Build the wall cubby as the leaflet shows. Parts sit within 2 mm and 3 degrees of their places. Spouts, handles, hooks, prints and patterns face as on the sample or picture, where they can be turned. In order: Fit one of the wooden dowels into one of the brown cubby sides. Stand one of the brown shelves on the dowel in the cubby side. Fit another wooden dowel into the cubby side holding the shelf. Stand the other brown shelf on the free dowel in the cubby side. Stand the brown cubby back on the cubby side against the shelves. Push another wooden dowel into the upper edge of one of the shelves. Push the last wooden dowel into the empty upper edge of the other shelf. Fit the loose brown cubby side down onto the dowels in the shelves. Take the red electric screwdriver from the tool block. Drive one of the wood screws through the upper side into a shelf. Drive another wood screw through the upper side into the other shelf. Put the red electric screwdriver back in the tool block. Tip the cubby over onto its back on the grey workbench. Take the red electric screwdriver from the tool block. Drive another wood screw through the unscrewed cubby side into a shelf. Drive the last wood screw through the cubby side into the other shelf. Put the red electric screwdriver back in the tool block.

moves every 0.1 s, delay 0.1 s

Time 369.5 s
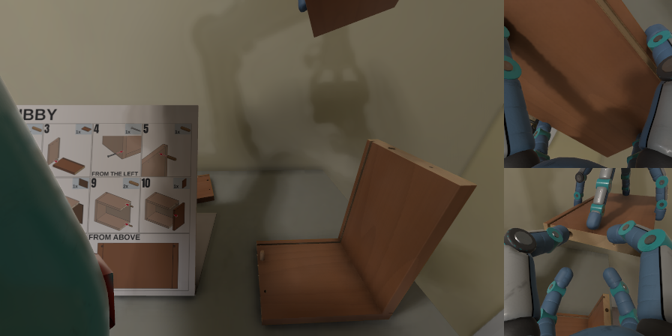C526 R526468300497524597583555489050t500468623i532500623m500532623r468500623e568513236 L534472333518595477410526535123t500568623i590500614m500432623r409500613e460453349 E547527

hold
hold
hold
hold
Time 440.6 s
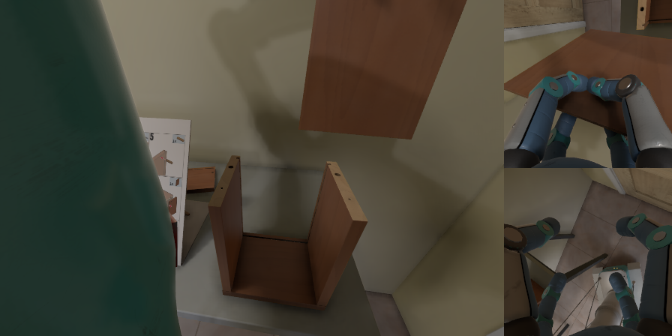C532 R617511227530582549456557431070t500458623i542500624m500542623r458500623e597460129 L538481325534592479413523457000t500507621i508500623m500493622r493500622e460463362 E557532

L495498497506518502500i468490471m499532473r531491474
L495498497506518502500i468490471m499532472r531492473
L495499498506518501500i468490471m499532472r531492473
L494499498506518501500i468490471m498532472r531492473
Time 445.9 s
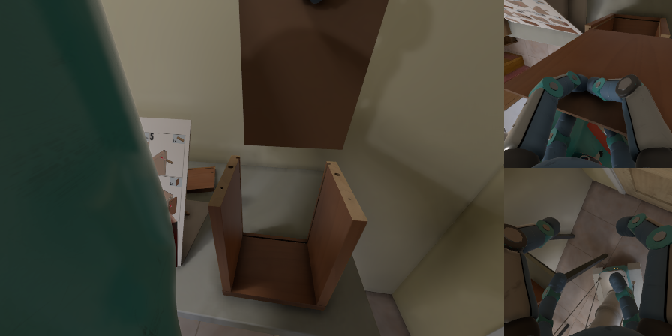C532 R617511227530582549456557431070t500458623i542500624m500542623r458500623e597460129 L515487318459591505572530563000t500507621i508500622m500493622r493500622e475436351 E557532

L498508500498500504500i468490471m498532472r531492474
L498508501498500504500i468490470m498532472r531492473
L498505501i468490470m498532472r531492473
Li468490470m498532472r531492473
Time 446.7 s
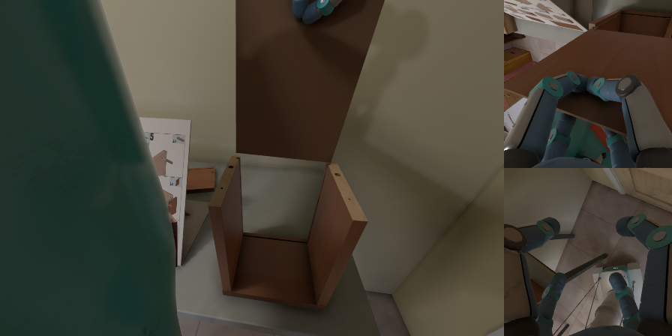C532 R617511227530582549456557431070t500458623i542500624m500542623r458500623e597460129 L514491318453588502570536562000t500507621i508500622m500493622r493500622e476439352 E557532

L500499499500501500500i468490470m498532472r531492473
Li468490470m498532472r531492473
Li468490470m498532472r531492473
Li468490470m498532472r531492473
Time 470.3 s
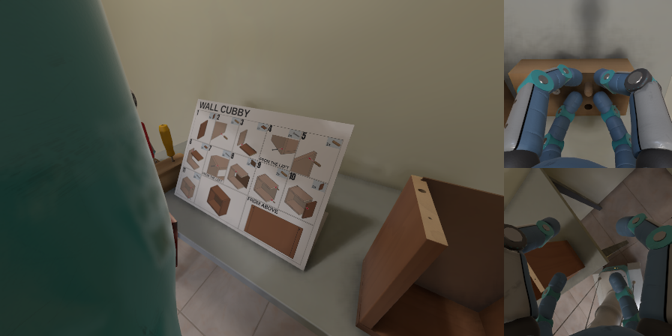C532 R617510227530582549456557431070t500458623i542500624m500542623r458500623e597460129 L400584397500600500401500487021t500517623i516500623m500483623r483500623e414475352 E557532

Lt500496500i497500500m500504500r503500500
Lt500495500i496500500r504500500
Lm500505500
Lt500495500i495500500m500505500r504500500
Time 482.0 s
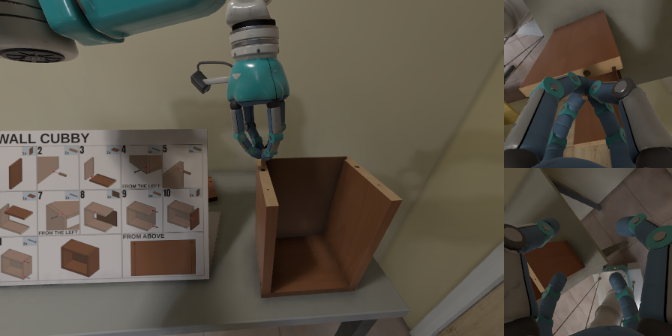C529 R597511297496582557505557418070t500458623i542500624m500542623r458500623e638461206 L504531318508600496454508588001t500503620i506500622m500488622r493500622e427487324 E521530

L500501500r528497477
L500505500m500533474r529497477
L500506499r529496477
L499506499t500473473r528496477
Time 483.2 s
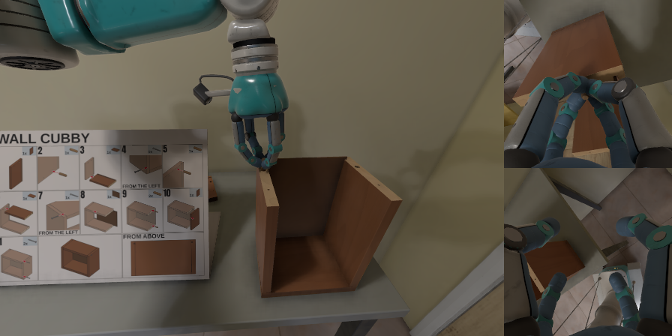C529 R597511297496582557505557418070t500458623i542500624m500542623r458500623e638461206 L504535318508600496454508588002t500504621i507500622m500489622r493500622e427490323 E521530

L501495499501500502500t500501500i501500500m500500501r499500500
L502492498502500503500t500502500i501500500m500498500r499500500
L502489498502500504500t500502499i502500499m500497499r498500499
L502488497502500504500t500503499i503500499m500497499r497500499
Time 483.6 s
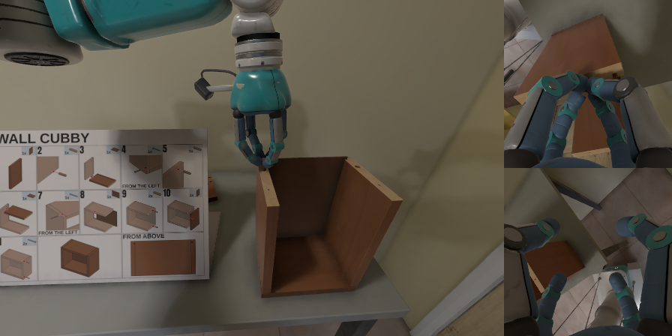C529 R597511297496582557505557418070t500458623i542500624m500542623r458500623e638461206 L504532318504600498454504588007t500506621i509500622m500487622r491500622e430487324 E521530

L501489497502500504500m500498500r497500500
L500493498t500505501i504500501m500500501r496500501
L500497499501500501500t500505502r497500501
Lt500505502i503500501m500501501r497500501
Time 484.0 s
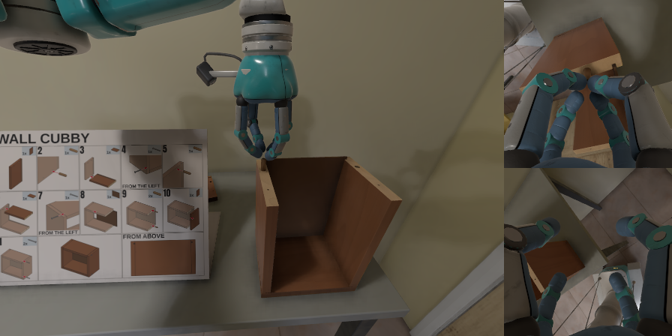C529 R597511297496582557505557418070t500458623i542500624m500542623r458500623e638461206 L504530317501600500453501589012t500511621i512500622m500485622r488500623e433485324 E521530

hold
Lt500499501i499500501m500501501r502500500
Lt500496500i496500500m500504500r505500500
Lt500496500i496500500m500505500
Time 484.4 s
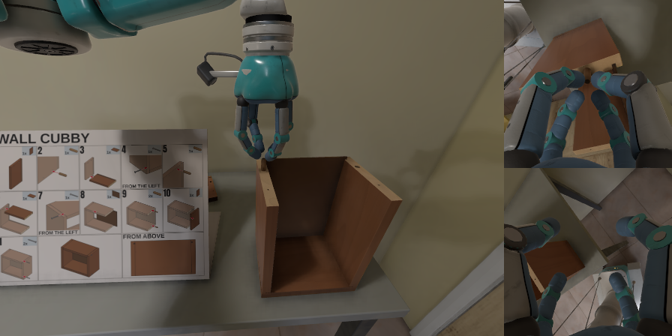C529 R597511297496582557505557418070t500458623i542500624m500542623r458500623e638461206 L505531317501600500454500589012t500512623i513500623m500486623r488500623e433485324 E521530

Lt500495500i495500500m500505500r505500500
Lt500496500i495500500m500505500r505500500
Lt500496500i495500500m500505500r505500500
Lt500495500i494500500m500506500r506500500
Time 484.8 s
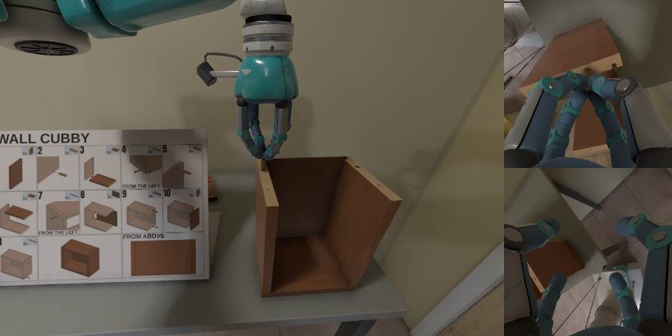C529 R597511297496582557505557418070t500458623i542500624m500542623r458500623e638461206 L505531317501600500454500589003t500508624i508500624m500491624r492500624e433485324 E521530

Lt500498499i497500498m500503498r503500498
Lt500495497i492500496m500508496r509500495
Lt500494496i491500495m500509495r509500495
Lt500494497i492500496m500508496r509500496
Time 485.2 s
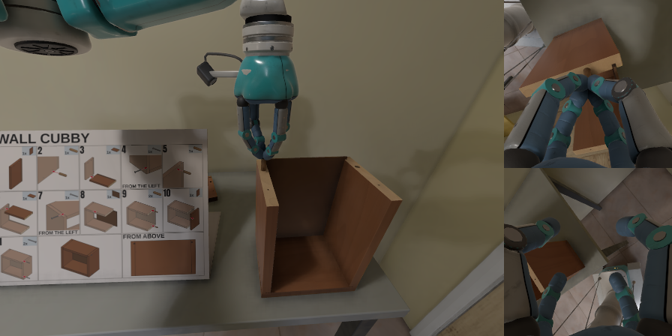C529 R597511297496582557505557418070t500458623i542500624m500542623r458500623e638461206 L504531317501600500453500589001t500507623i507500624m500493624r493500624e433485324 E521530

Lt500494498
L499502499
L499506499
L500508499
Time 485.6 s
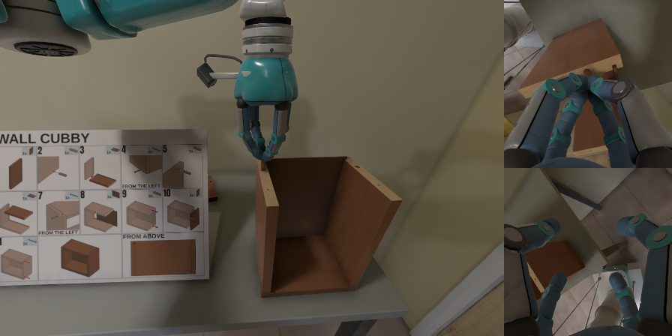C529 R597511297496582557505557418070t500458623i542500624m500542623r458500623e638461206 L504532317501600500453500589001t500507624i507500624m500493624r493500624e432486324 E521530

L500508499t500492496i489500495m500511495r512500494
L500510499i490500495
L500511499
L500512499t500493496m500511494
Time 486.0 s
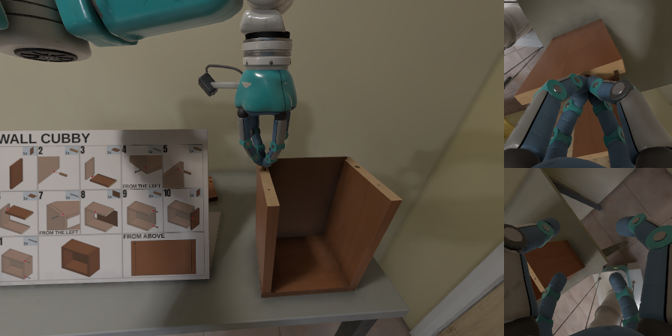C529 R597511297496582557505557418070t500458623i542500624m500542623r458500623e638461206 L505535318501600500453500589000t500506624i506500623m500494623r495500624e432487324 E521530

L499513499m500509495
L499511499i489500494
Li490500495r511500494
hold
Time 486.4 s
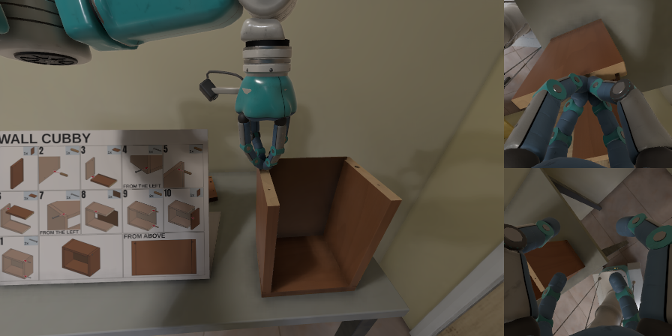C529 R597511297496582557505557418070t500458623i542500624m500542623r458500623e638461206 L505536318501600501453500589000t500506624i506500623m500494623r495500624e432488324 E521530

Lm500510495
hold
L499512499
L499514499
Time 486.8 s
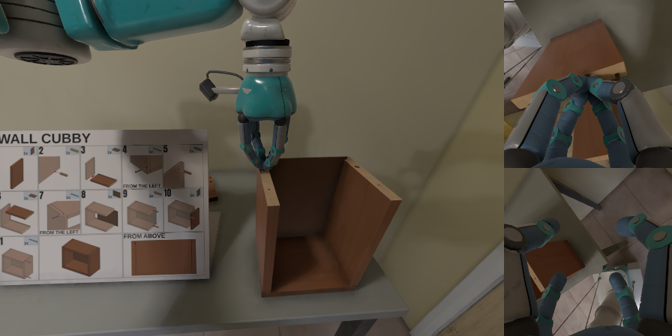C529 R597511297496582557505557418070t500458623i542500624m500542623r458500623e638461206 L505536318501600501453500589000t500505623i506500623m500494623r495500624e432488324 E521530

L499516499
L499517500
L499517499
hold
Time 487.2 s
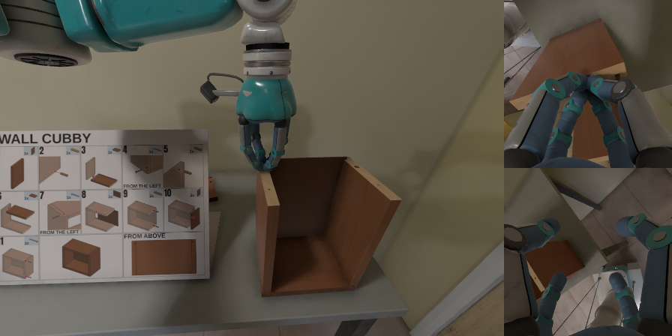C529 R597511297496582557505557418070t500458623i542500624m500542623r458500623e638461207 L505536318502600501453500589000t500507624i508500624m500494624r495500624e433489324 E521530

hold
L499504500t500495498i492500497m500507497r507500497
L499491500t500499500i498500500m500501500r501500500
L500478500500500499500t500501500i501500500m500499500r499500500
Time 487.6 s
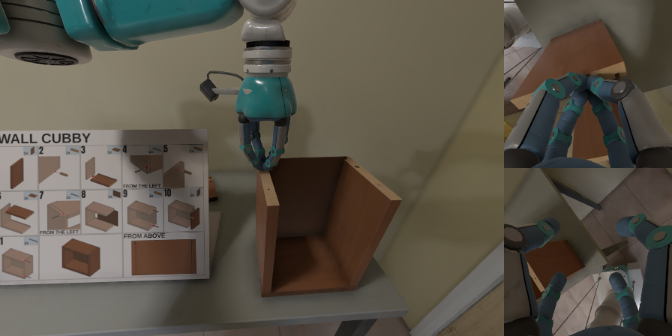C529 R597511296496582557505557418070t500458623i542500624m500542623r458500623e638460206 L505533317501600500453500589000t500506624i507500624m500494624r494500624e432487324 E521530

L500468501501501496500t500504500i504500500m500497500r496500500
L498469502504503492500t500511499i511500499m500490499r489500499
L497477505506504487500t500511499m500489499r489500499
L496482507507504484500m500491499
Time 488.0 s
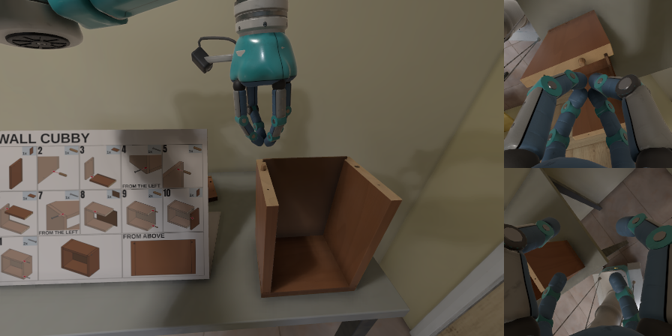C529 R597511297496582557505557418070t500458623i542500624m500542623r458500623e638461206 L504522320516599506457501590018t500517623i516500623m500485623r486500623e427483325 E521530

L496483508507504484500t500503500
L496482507507504484500
L496482506507504484500
L496483507507505485500
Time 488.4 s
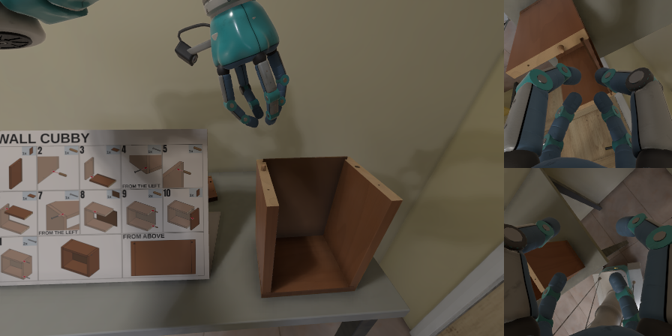C529 R597511297496582557505557418070t500458623i542500624m500542623r458500623e638461206 L504516323537592513463501593023t500518623i518500623m500482623r482500623e414483323 E521530

L497485507507504486500
L498488505506503488500
L498490503504502491500
L498494502502501495500
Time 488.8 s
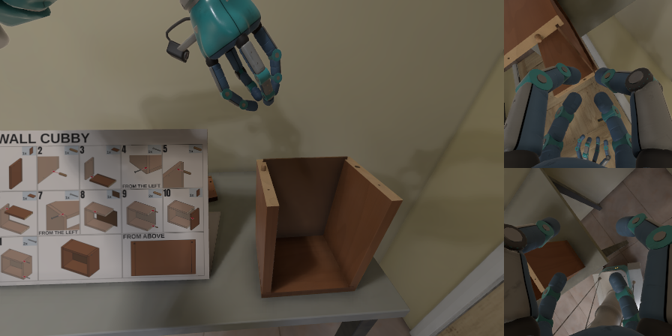C529 R597511297496582557505557418070t500458623i542500624m500542623r458500623e638461206 L503510326554582519467500595023t500518623i518500623m500482623r482500623e405485320 E521530

hold
hold
L500499499
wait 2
B499500503
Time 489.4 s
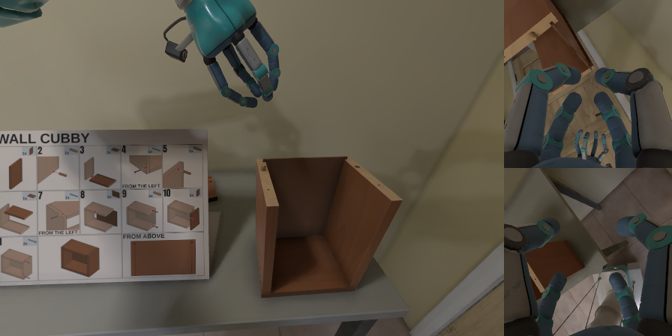C529 R597511297496582557505557418070t500458623i542500624m500542623r458500623e638461206 L503510326554582519467500595023t500518623i518500623m500482623r482500623e404485319 E521530

B498500512
B496500526
B493501541
R498498499 B490502552
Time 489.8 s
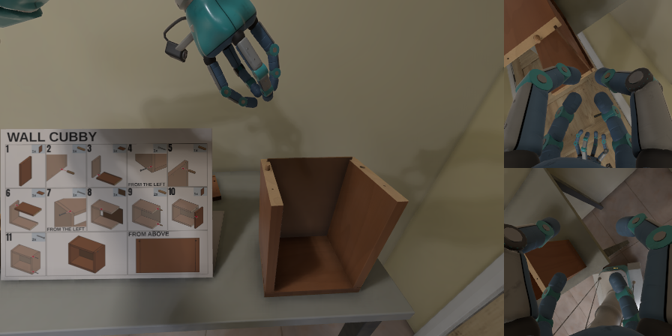C529 R597511296496582557505557418070t500458623i542500624m500542623r458500623e638461207 L503510326554582519467500595023t500518623i518500623m500482623r482500623e403485317 E521530

L498499499 B489503563
L499499500 B488504574
R499500502 L499499501 B486505583
B485507588
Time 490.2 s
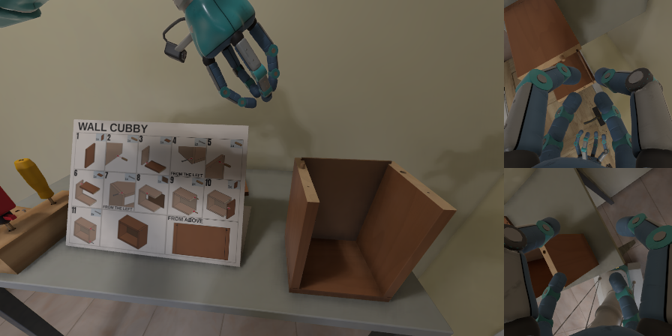C529 R597511297496582557505557418070t500458623i542500624m500542623r458500623e638461209 L503510326554582519467500595023t500518623i518500623m500482623r482500623e401485316 E521530

B485509589
L500499500 B486511588
B486513585
B487515578
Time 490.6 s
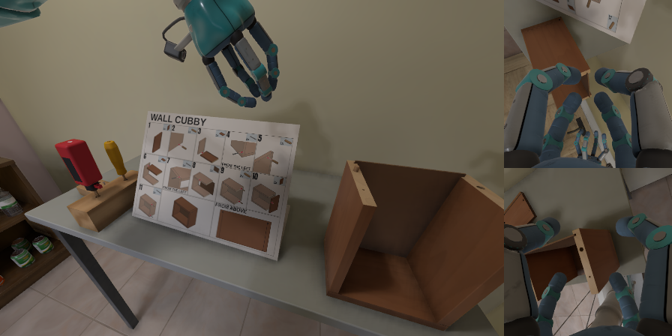C529 R596511297496582557505557418070t500458623i542500624m500542623r458500623e638461207 L502510326554582519467500595023t500518623i518500623m500482623r482500623e404485319 E521530

B489517568
B492519556
B494521540
R500499500 B497522525
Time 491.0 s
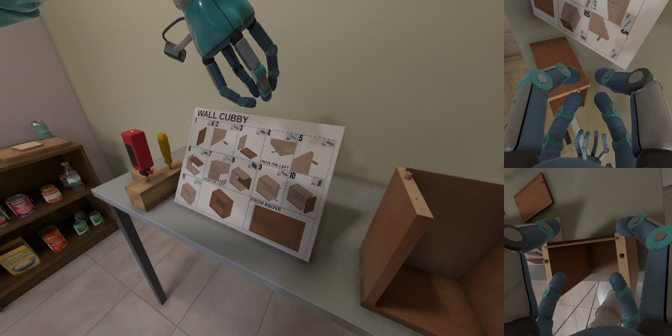C529 R596511297496582557505557418070t500458623i542500624m500542623r458500623e638461207 L502510326554582519467500595023t500518623i518500623m500482623r482500623e403485319 E521530

B501523521
R500498497 L500498498 B505524525
B509525529
B512526535
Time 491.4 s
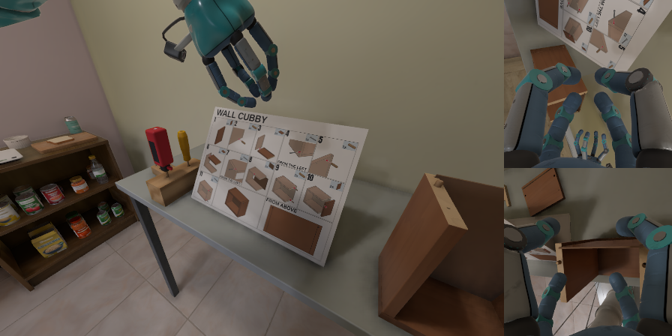C529 R597511297496582557505557418070t500458623i542500624m500542623r458500623e638461210 L503510326554582519467500595023t500518623i518500623m500482623r482500623e402485318 E521530

B516526538
B519528543
R500499501 B522529548
B523530552
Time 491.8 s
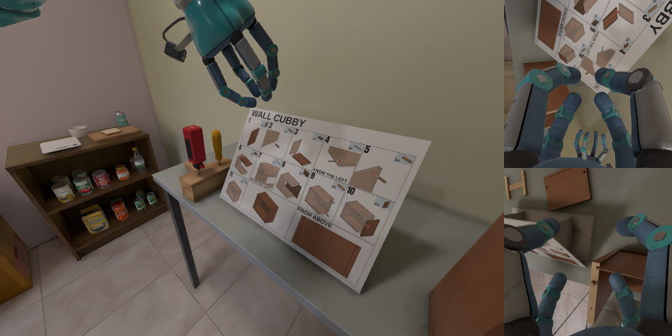C529 R597511297496582557505557418070t500458623i542500624m500542623r458500623e639461212 L503510326554582519467500595023t500518623i518500623m500482623r482500623e402485319 E521530

B522531553
B521533548
B520535539
B518537530
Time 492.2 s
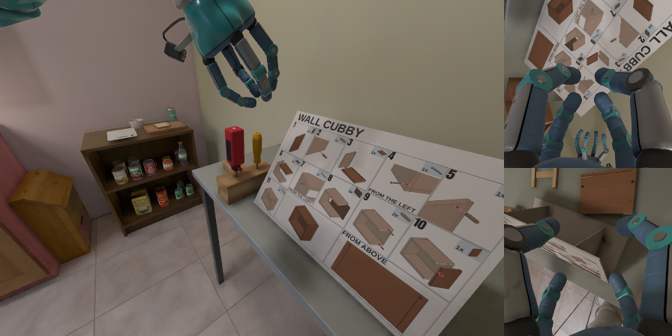C529 R597511297496582557505557418070t500458623i542500624m500542623r458500623e638461207 L503510326554582519468500595023t500518623i518500623m500482623r482500623e404485320 E521530

B514538521
B510540507
R500498497 B506541492
L500498497
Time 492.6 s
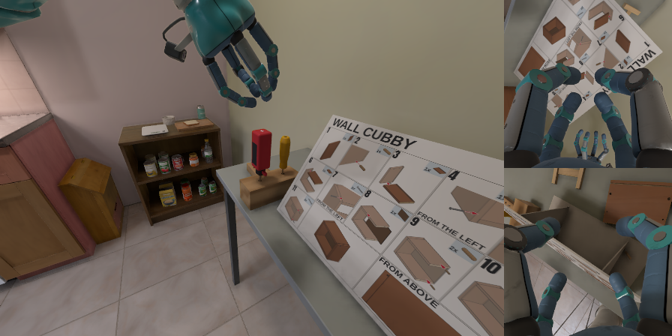C530 R596511297496582557505557418070t500458623i542500624m500542623r458500623e638461205 L503510326554582519467500595023t500518623i518500623m500482623r482500623e405485320 E521530

R500498495
hold
hold
R499498501
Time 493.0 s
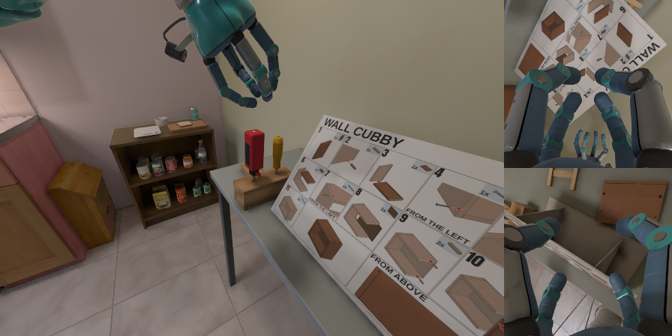C529 R597511296496582557505557418070t500458623i542500624m500542623r458500623e638461206 L503510326554582519467500595023t500518623i518500623m500482623r482500623e404485319 E521530

hold
hold
hold
hold
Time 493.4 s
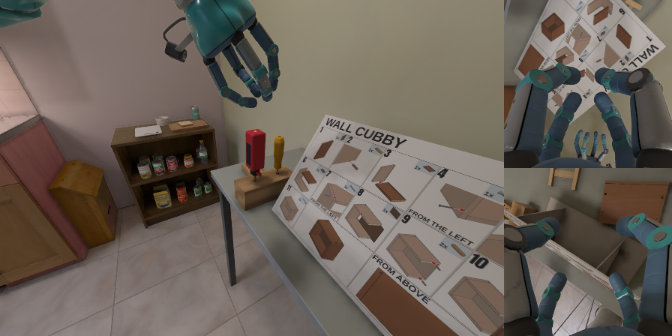C529 R597511296496582557505557418070t500458623i542500624m500542623r458500623e638461206 L503510326554582519467500595023t500518623i518500623m500482623r482500623e404485319 E521530

B500500500
E491502
E469506
E439512
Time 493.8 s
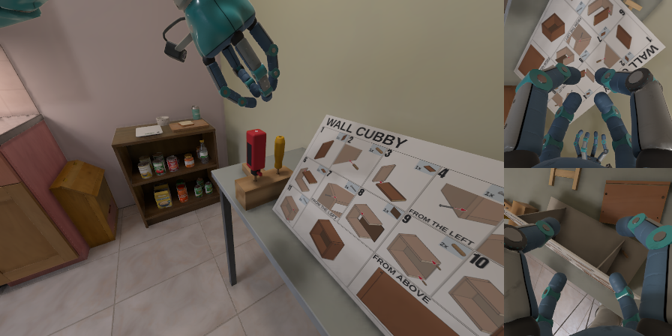C530 R594511300494582557508557418070t500458623i542500624m500542623r458500623e639460212 L499510326553582521464500593023t500518623i518500623m500482623r482500623e401485315 E519530

E407517
R501499499 L501499499 E380523
E359526
E347529
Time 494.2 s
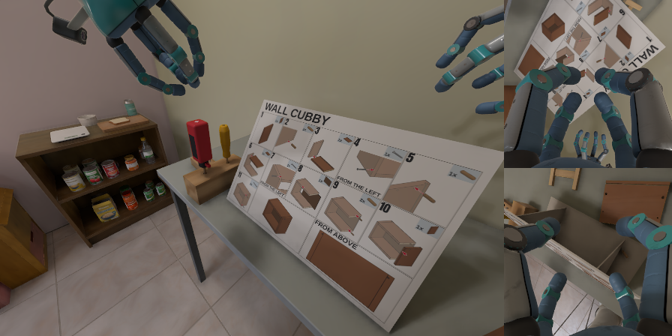C535 R553509336469582548544557431070t500458623i542500624m500542623r458500623e632459276 L456509316538582543426500567023t500518623i518500623m500482623r482500623e373483263 E492535

L500498499 E344529
E352528
E369525
E395520
